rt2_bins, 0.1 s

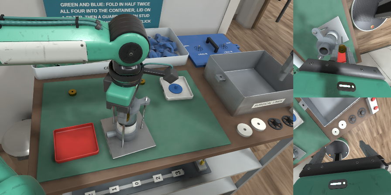R 571 -220 259, 0 0 -100, 0 -100 0, 110. L 407 240 178, 0 -1 -100, -99 12 0, 23. Base. Camera 77 190 591, 70 1 -72, 13 -98 12

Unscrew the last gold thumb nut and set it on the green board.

0 128 128 128 128 128 128 0 128 128 128 128 128 124 178 128 128 128
